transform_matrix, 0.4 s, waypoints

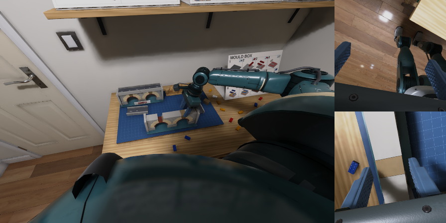R 409 -289 949, 6 24 -97, 97 -24 1, 53. L 300 301 1193, 0 0 -100, 0 -100 0, 110. Base. Head -26 50. Camera 98 -34 1409, 57 -28 -77, -44 -90 0
right matrix: 0.236 0.970 0.065 0.409 0.941 -0.245 0.235 -0.289 0.244 0.006 -0.970 0.949; gripper: 0.053
left matrix: 1.000 0.000 0.000 0.300 0.000 -1.000 -0.001 0.301 0.000 0.001 -1.000 1.193; gripper: 0.110
base: 0.000 0.000 0.000
head: -0.461 0.876

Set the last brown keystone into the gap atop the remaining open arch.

right matrix: 0.022 1.000 0.004 0.428 0.987 -0.022 0.158 -0.363 0.158 0.001 -0.987 1.003; gripper: 0.052
left matrix: 1.000 0.000 0.000 0.300 0.000 -1.000 0.000 0.301 0.000 0.000 -1.000 1.193
head: -0.460 0.874
